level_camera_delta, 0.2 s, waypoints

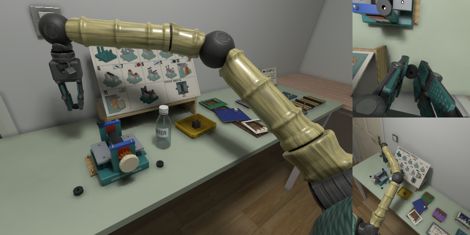R -342 283 577, -1 100 1, -94 0 -35, 21. Base. Camera 458, 2 49 87, 100 -5 0

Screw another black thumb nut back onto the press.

R541489492500448499491 B500500500
